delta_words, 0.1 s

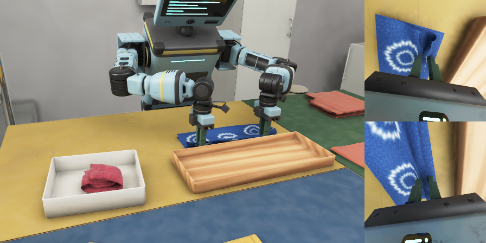R 81 530 1038, 0 100 -1, 35 -1 -94, 18. L 339 529 1130, 1 100 1, 35 0 -94, 18. Base. Camera 546, 1 40 92, 100 -2 0

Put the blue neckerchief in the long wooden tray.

R left 16 near 20 tipaway 0 L right 25 near 6 tipaway 0 B500500500
